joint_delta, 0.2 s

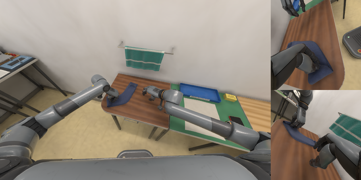R joints 13 61 -49 125 18 -31 34, 500 -101 893, 24 19 -95, 72 62 31, 39, tips 17 19 124, 26 75 125, 6 75 125, -15 75 121. L joints 30 48 -45 104 63 -73 -29, 511 169 828, -7 30 -95, -23 92 31, 0, tips 15 -39 123, 24 -52 125, 6 -54 125, -13 -52 121. Torso joints 694. Base. Head -2 52. Camera 126 -2 1443, 62 -2 -78, -3 -100 0

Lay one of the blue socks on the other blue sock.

R500500500500500500500501t500500500i500500500m500500500r500500500 L471512531508535541464521t502512500i502483501m500487500r499489500 B500500500
